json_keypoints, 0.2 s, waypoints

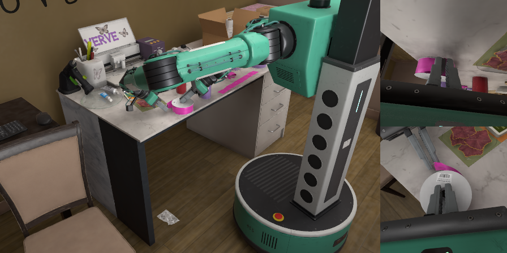R 382 393 722, 37 65 -67, 87 -50 0, 6. L 405 476 697, -9 -65 -75, 99 -13 -1, 9. Camera -682 1090 1385, 69 -48 -54, -58 -82 -1
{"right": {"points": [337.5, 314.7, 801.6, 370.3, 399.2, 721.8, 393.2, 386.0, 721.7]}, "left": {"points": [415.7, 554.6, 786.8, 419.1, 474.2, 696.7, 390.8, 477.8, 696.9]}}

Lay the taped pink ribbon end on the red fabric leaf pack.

{"right": {"points": [337.7, 314.4, 800.6, 369.7, 399.4, 720.9, 394.3, 385.3, 720.8]}, "left": {"points": [439.7, 545.1, 797.8, 430.3, 473.5, 701.1, 404.9, 481.6, 701.2]}}
